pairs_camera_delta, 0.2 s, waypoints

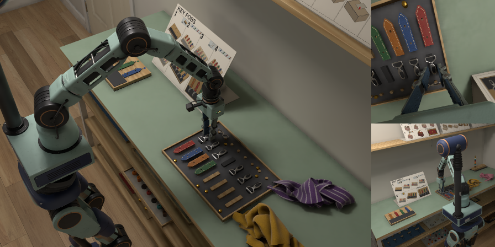R 91 36 1801, 0 69 72, -58 -59 56, 26. Base. Camera 2211, 0 -69 -72

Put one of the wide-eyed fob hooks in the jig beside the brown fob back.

position x=+0 y=+0 z=+0 grip=-14
